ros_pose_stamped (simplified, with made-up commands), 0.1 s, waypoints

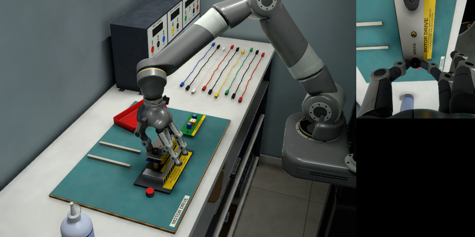R 580 185 152, 0 0 -100, -98 20 0, 22, tips 0 -24 176, 30 95 177, 0 21 178, -30 102 174. Base. Camera 207 1214 992, 23 -80 -55, -96 -27 -1
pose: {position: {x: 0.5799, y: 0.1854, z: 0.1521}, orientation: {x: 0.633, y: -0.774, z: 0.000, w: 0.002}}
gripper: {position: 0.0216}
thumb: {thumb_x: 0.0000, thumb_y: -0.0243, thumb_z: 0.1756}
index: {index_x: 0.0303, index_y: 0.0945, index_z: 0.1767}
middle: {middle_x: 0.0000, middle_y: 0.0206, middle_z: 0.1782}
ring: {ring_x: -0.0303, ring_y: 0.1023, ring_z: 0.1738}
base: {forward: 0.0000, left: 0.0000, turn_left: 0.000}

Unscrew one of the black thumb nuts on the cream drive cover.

pose: {position: {x: 0.5799, y: 0.1854, z: 0.1521}, orientation: {x: 0.565, y: -0.825, z: 0.000, w: 0.002}}
gripper: {position: 0.0234}
thumb: {thumb_x: 0.0000, thumb_y: -0.0263, thumb_z: 0.1756}
index: {index_x: 0.0303, index_y: 0.0944, index_z: 0.1768}
middle: {middle_x: 0.0000, middle_y: 0.0221, middle_z: 0.1782}
ring: {ring_x: -0.0303, ring_y: 0.1039, ring_z: 0.1734}
